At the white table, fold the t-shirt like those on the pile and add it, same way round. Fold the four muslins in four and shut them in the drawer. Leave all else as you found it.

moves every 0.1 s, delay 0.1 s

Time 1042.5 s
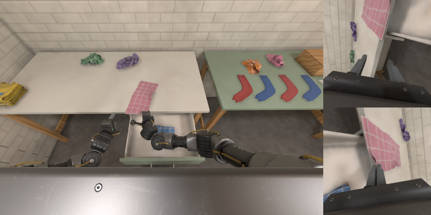C557 R476681357476551583499415552002e556631290 L428676343496547588500588453058e379623253 E500557

R508500496504499501500
R507501497504499500500
R506501498504499500500e504499501
R504500498e503499502
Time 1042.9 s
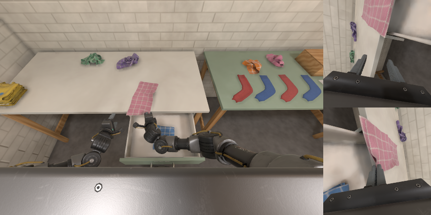C557 R479682355474546585499412548002e558631289 L428676343496547588500588453058e379623253 E500557

R502500499501500501500
hold
R500500500501500500500
hold
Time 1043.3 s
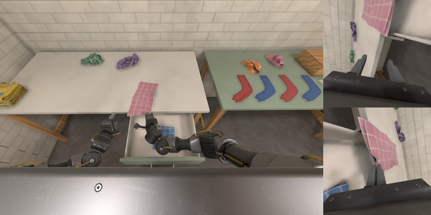C557 R479682355474545586500411546002e559631289 L428676343496547588500588453058e379623253 E500557

hold
hold
L504502501501502499500
L508503501501503499500
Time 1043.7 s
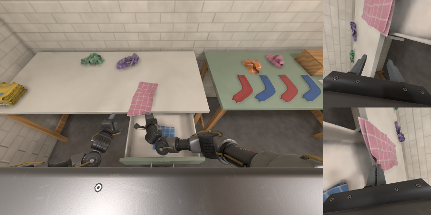C557 R479682355474544586500411546002e559631289 L429676343497547588500588453058e379623253 E500557

L511505502501504498500
L514506503501506497500
L515507504502507497500
L516507505502507496500
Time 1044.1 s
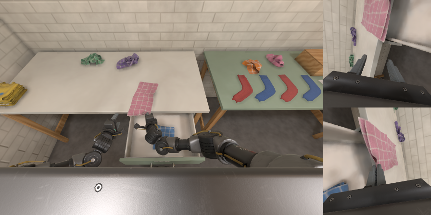C557 R479682355474544586500411546002e559631289 L434678344506545589500589455058e380623254 E500557

L517508506502507496500
L516507506502507496500
L516506507502506498500
L516505508501504499500
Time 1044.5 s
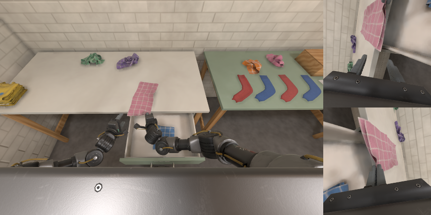C557 R479682355474544586500411546002e559631289 L441682347516541590500591458058e382624256 E500557

L516506508
L515505509500500500497
L511504511
L509503513
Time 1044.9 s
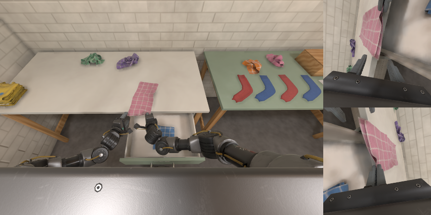C557 R479682355474544586500411546002e559631289 L446684350517541589500591458056e386627258 E500557

L505503514
L504503515
L503502515
L503501515
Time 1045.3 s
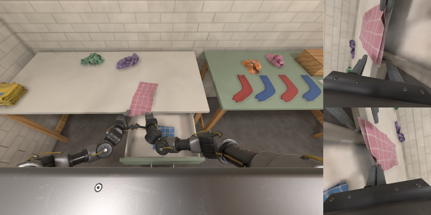C557 R479682355474544586500411546002e559631289 L449685357517541589500591458055e390629263 E500557

L503500512
L502500509500500500495
L501499505
L500498501500500500488
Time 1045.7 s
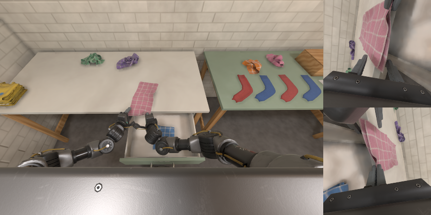C557 R479682355474544586500411546002e559631289 L450685361517541590500591458055e392629265 E500557

L500498499
L500498498499500500492
L500498498
L500497498500500500492
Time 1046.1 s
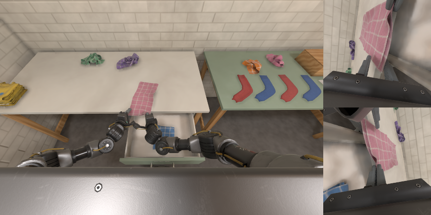C557 R479682355474544586500411546002e559631289 L450684361517542589500591458035e391628265 E500557

L500497498
L500497497500500500492
L500497498
L500497498500500500493e497497502
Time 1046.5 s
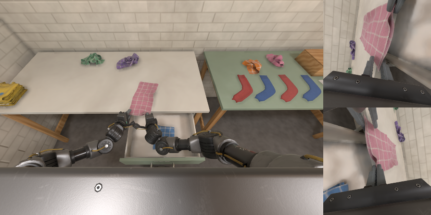C557 R479682355474544586500411546002e559631289 L450683360517542589500591458019e390628265 E500557

hold
L500498500
hold
L500499500500500500496
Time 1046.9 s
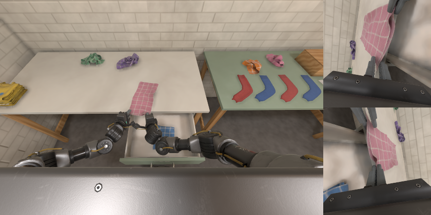C557 R479682355474544586500411546002e559631289 L449682360517542589500591458012e390627265 E500557

hold
L500499500
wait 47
L501500500500500500495
hold
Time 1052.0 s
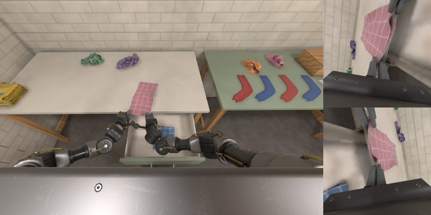C557 R479682355474544586500411546002e559631289 L449682360517542589500591458006e389627266 E500557

L500501499
hold
L500500500
hold
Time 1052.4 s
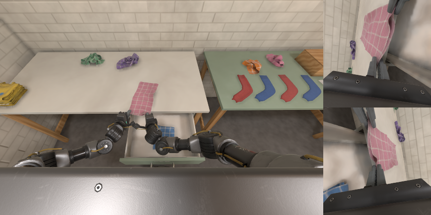C557 R479682355474544586500411546002e559631289 L449682360517541589500591458002e390627266 E500557

hold
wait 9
R501496500 L500497498
R501492499500500501500 L500493497500500501500
R502488499501501502500 L501488497499500502500
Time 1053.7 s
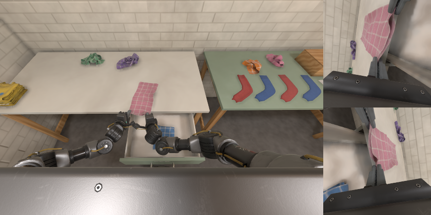C557 R479681355474544586500411546002e559631289 L450682359517542589500591458002e389627265 E500557

R503486498502501503500 L501485496499500503500
R504484498502501503500 L501482495
R505482498 L502482495500500502500
R505481498 L503481496499500502500
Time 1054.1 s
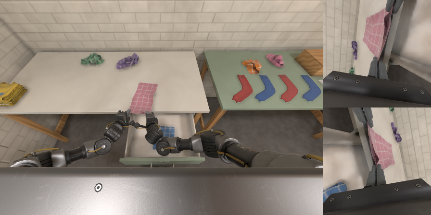C557 R481676354473542587503411545002e562631290 L450676358516543589497590457002e387626265 E500557

R505481498500500501500 L504481496499499501500
R506482498 L505481496
R508482498499500500500e510494510 L507482496499499500500
R508482498499499499500 L507481497499499500500
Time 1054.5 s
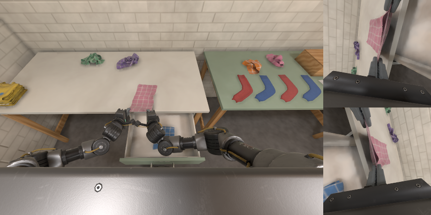C557 R483668353473542587504411545002e565630293 L452668356515544588496590456002e386625265 E500557

R509482498 L508481497
R509482498500499500500 L509482496500499500500
R509482497 L509483496499499500500
R510483497499500500500 L510483495499499500500e508504504
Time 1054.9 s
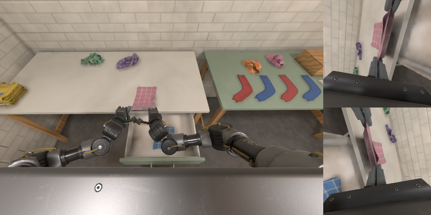C557 R486660352471543586503411546002e570627297 L455661354514545588496589455002e387626265 E500557

R510484497499500499500 L510483495499499499500
R510484498 L510485495
R511485497500499500500 L510485495500499500500
R511485496500499500500 L511484494500499500500
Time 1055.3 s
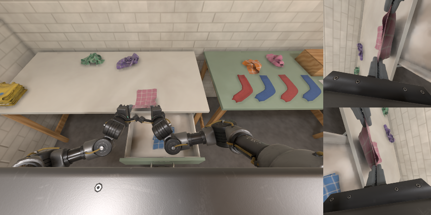C557 R491653351471544585502412547002e574624300 L460653352514547587498588453002e391628266 E500557

R512484494e505504494 L512483493
R513484494500501499500e502510487 L512484492
R513484494e502513483 L513484492
R513484493e501514481 L513484492500499499500
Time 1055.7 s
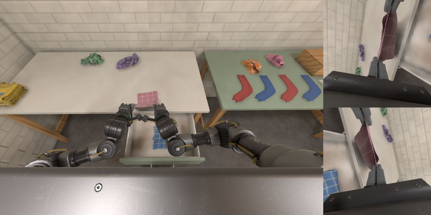C557 R496646348471545584501412548002e576627296 L465646349513547587498588453002e400633265 E500557

R513485492e500519473 L514485491e536519488
R514487492501500499500e499521467 L514487491e541521480
R514488491e499520466 L514489490e545520475
R515491491e500517469 L514491489e545517473
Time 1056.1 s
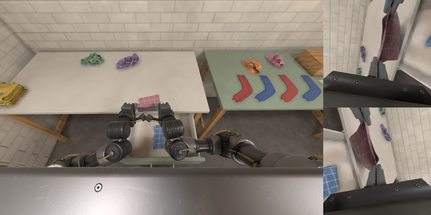C557 R501640345471545584500412548002e577635284 L470640345513547587499588453002e416641258 E500557

R514494491e500513472 L514494489e541513472
R514497491500500499500e502512473 L514497490500501499500e532509473
R515499490e503511473 L514499489500502498500e522506475
R515500488499500500500e505511471 L514500487500503498500e515504477
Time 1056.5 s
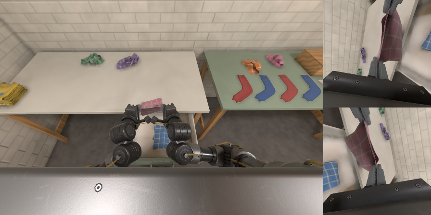C557 R507638341471546584499412548002e578640273 L476638341515547587500588453002e430645247 E500557

R515500487e505509470 L515499486499504498500e508502482
R516500486e505509468 L515500486499505497500e503501487
R516500485500500500500e504508467 L515500485499505497500e498500490
R515501484e503507466 L514501484499504497500
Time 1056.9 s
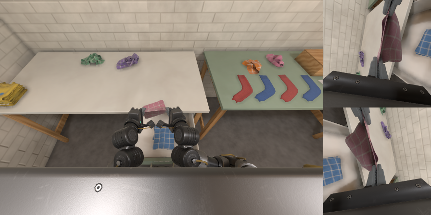C557 R513638337471546584500412548002e580643263 L482638336520547586500588452002e433646242 E500557

R513501484499500500500e502505465 L513501484499504498500
R511501484e500504465 L511501483499504498500
R510501484e500503466 L508501483499504498500
R508501483500499501500e503502468 L506501483499504498500
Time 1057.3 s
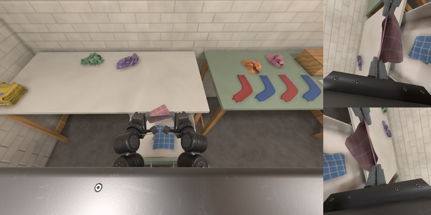C557 R518638330470547583500413550002e581645249 L487639329527547584500587451002e432646238 E500557

R507502483499498501500e508500470 L506501483500503498500
R507502482499498501500e512498476 L505502481499502499500
R506502481500498501500 L504503480499502499500
R505503480500498502500 L503503480499502499500
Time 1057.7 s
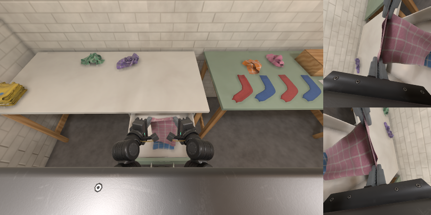C557 R521639322467548581499414551002e584645237 L490639322532547582500587450002e431645232 E500557

R504503480499498502500 L502503480499502498500
R503503481 L501503480499503499500
R502503482499499501500 L499503481500502499500
R501503485 L498503484500502499500
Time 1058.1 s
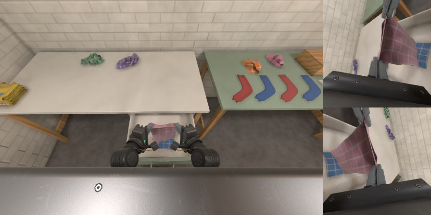C557 R523640313464548580500414551002e591643229 L492640313536548580500586449002e427644224 E500557

R501503489500499500500 L499502488
R501502495500499500500 L499501494
hold
R501500500
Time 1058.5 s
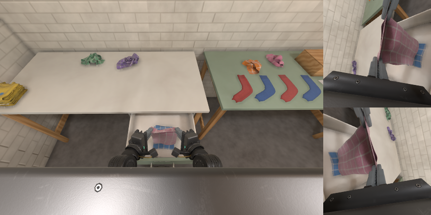C557 R523641309462548579499414551002e594642227 L492641309537547580500586449002e425643221 E500557

hold
hold
L498500500
hold
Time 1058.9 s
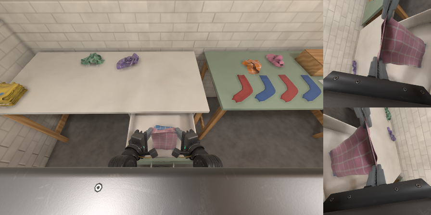C557 R523641309462548579499414552002e594642227 L492641309537547580500586449002e425643221 E500557

hold
hold
R501500501
hold
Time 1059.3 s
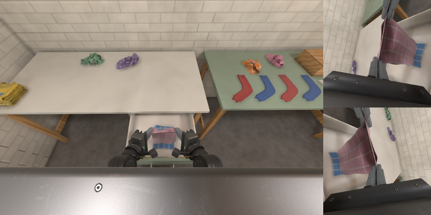C557 R523641309462548579499414552002e594642227 L492641309537547580500586449002e425643221 E500557

hold
hold
hold
hold
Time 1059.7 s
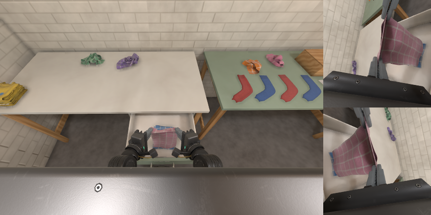C557 R523641309462548579499414552002e594642227 L492641309537547580500586449002e425643221 E500557

hold
hold
hold
hold
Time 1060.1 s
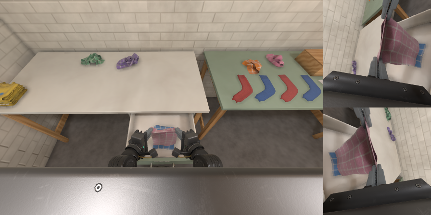C557 R523641309462548579499414552002e594642227 L492641309537547580500586449002e425643221 E500557

hold
hold
hold
hold
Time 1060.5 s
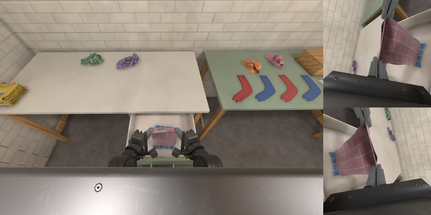C557 R523641309462548579499414552002e594642227 L492641309537547580500586449002e425643221 E500557

hold
R501500505500501500500 L499500504
R502500509 L499500509500499500500
R502500515501502499500 L500500514
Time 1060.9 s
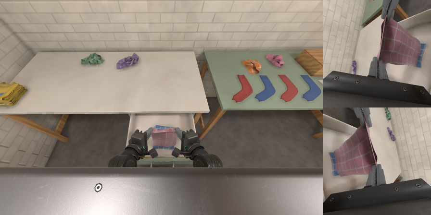C557 R523641310462548579500414552002e594642227 L492641310537547580500586449002e425643222 E500557

R502500518501503499500 L500500518500498501500
R502500520501503499500 L499498520501498501500
R501499521501502499500e494503522 L499498521501498501500e506504522
R500498522501502498500e492503523 L498498522501498501500e505503523
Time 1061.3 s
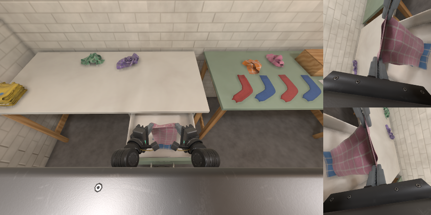C557 R523640317465547581500414550002e592644235 L492641317535547581500586450002e428645230 E500557

R500498522501503498500 L498497522501498501500e506502521
R499497521501503499500 L497497520501498501500e505500519
R498496520501503499500 L497496519501498501500
R498495520502502499500 L496495519501498502500
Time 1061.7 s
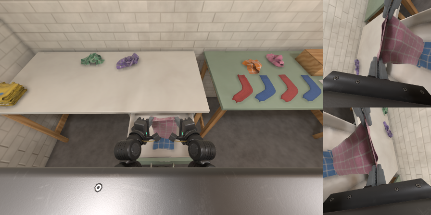C557 R523639325468547582500413549002e588644240 L492640325533546582500587451002e430645236 E500557

R497495520 L495495520501497502500
R496494520502500500500 L495493520502497501500
R495492520502500500500 L494491520502497501500
R494490519502501500500 L493490519502498501500
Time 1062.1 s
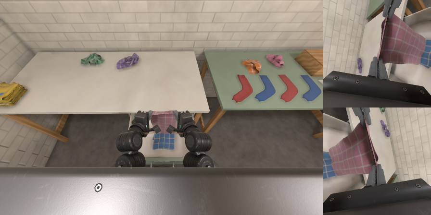C557 R521637333470545584500412547002e586644248 L491637333529545584500588453002e433646242 E500557

R492488519502501500500 L491489518502498501500
R491488518502500500500 L490488517502498501500
R491488517502500500500 L490488516502497501500
R492487515502501500500 L491487515502497502500
